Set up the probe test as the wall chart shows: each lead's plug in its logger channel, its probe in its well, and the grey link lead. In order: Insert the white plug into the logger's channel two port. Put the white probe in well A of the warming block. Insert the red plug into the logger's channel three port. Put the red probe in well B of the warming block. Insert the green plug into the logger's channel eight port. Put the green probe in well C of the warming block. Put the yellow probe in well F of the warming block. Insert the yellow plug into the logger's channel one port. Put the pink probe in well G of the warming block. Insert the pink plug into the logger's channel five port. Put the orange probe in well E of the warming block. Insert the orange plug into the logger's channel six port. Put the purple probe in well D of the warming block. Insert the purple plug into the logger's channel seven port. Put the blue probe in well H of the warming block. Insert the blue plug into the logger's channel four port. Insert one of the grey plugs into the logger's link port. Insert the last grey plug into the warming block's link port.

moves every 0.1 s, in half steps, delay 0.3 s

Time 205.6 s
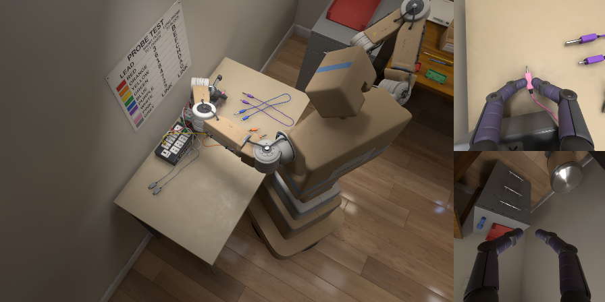C564 R634809524499580560400500497020t500481646i500518646e668712491 L490845497537582544577500436004t500511644i500490645e477766414

L515444480501502504500t500482491i500529483
L525438465501508510500t500487495i500522489
L532440454499514520500t500491496i500516492
L537446448500522528500t500488495i500520490e485444476
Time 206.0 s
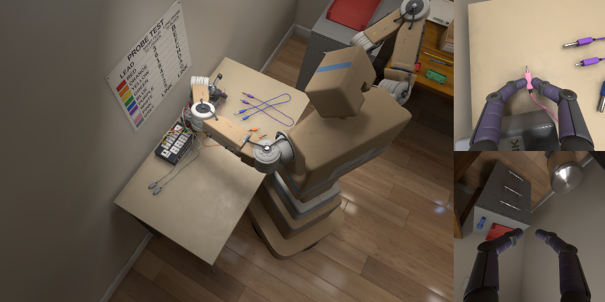C564 R634809524499580560400500497020t500481646i500518646e668712491 L490841497536582544577500436004t500511644i500490645e475764412

L542450441501530536500t500484492i500524487e490442481
Re500502502 L545450435500536544500t500482491i500527485e499442490
L538452436500540550500t500480490i500530482e512438503
L532456436497544556500t500478488i500533479e522434515
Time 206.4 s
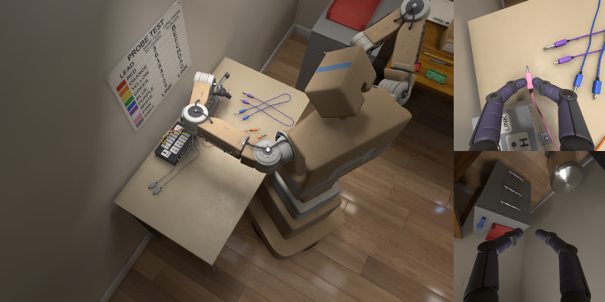C564 R634809524499580560400500497020t500481646i500518646e668712491 L496830488529586542570511430006t500512645i500489646e470755405

L523458448497544552500e526440519
L511470463496538544500
L503480476496526532500
L502486484497516520500
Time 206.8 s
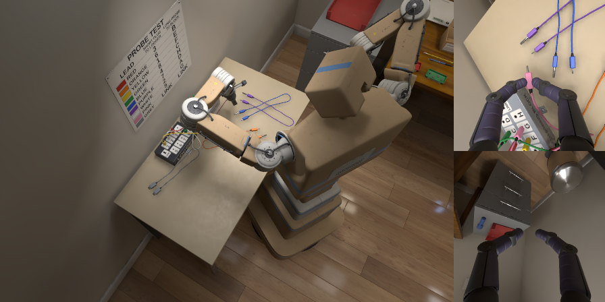C564 R634809524499580560400500497020t500481646i500518646e668712491 L503820475508592538540532414006t500512645i500489646e471742403

Lt500484492i500526485
Lt500490496i500518491
Lt500492497i500515493
hold
